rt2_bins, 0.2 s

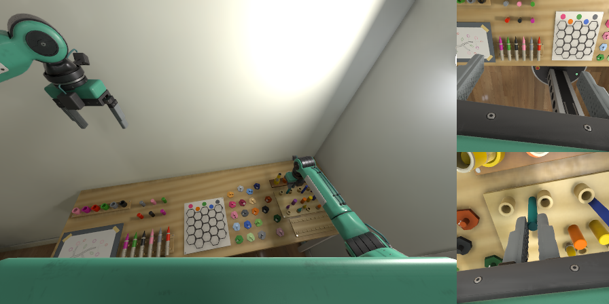R 574 -355 88, 0 0 -100, 17 -99 0, 12. L 501 366 599, 0 0 -100, 0 -100 0, 110. Base. Head 0 49. Camera 133 1 902, 65 0 -76, 0 -100 0

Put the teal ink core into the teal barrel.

0 128 128 129 128 128 128 233 128 128 128 128 128 128 0 128 128 128 128 128
